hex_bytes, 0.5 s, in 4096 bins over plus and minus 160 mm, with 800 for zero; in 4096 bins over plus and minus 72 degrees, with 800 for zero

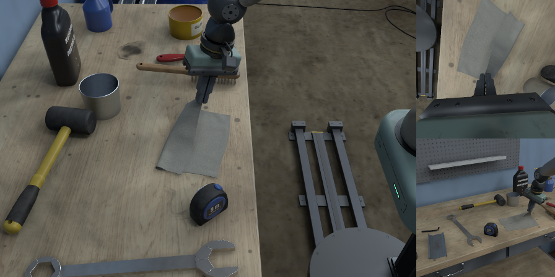R -15 626 757, -23 97 -8, -92 -24 -32, 2. Camera 1600, 0 71 71, 100 0 0

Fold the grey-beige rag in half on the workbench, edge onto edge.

83964F81C7C083475CF4A
